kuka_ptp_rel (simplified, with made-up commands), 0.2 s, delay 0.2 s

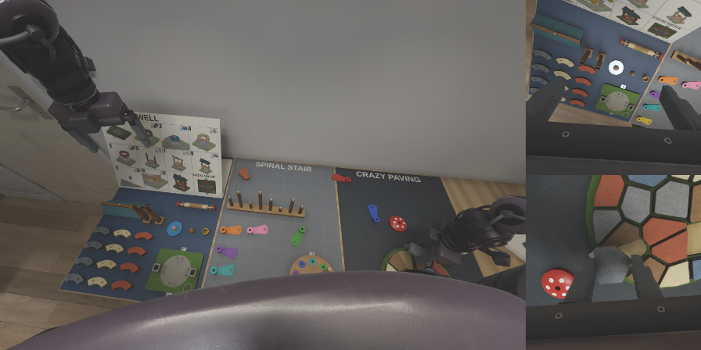R joints 84 114 -119 113 -56 -11 33, 207 -507 64, 0 0 -100, -79 62 -1, 40. L joints 136 43 -133 98 -78 30 136, 496 278 346, 0 0 -100, 0 -100 0, 110. Torso joints 807. Base. Head -8 56. Camera 124 -12 704, 55 -8 -83, -14 -99 0

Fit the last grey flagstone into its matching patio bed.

R: PTP_REL {A1 -1.87, A2 5.77, A3 -3.42, A4 5.10, A5 3.86, A6 -3.33, A7 -5.58}
R: GRIP(30.0)
L: PTP_REL {A1 -0.05, A2 -0.06, A3 0.01, A4 -0.05, A5 0.02, A6 0.01, A7 0.01}
